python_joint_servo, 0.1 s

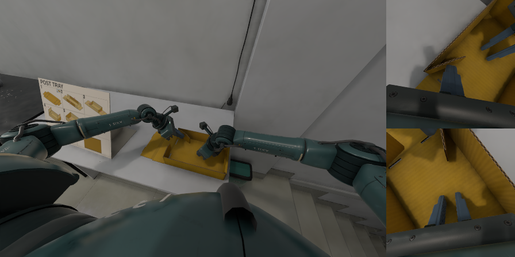R joints 70 17 -98 92 -119 52 18, 448 67 18, 20 41 -89, 90 -43 0, 20. L joints 51 55 -69 100 -97 48 -27, 494 179 51, 28 -53 -80, -88 -47 0, 0. Torso joints 336. Base. Camera 105 19 535, 67 17 -72, 25 -97 0
right.servo_j([1.217, 0.292, -1.708, 1.605, -2.069, 0.903, 0.313])
right.gripper.move(0.020)
left.servo_j([0.895, 0.963, -1.205, 1.738, -1.695, 0.842, -0.470])
left.gripper.move(0.000)
torso.move(0.336)
base.move(0.000, 0.000, 0.000)

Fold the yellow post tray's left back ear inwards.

right.servo_j([1.202, 0.282, -1.722, 1.578, -2.069, 0.899, 0.305])
left.servo_j([0.914, 0.918, -1.207, 1.707, -1.721, 0.853, -0.433])
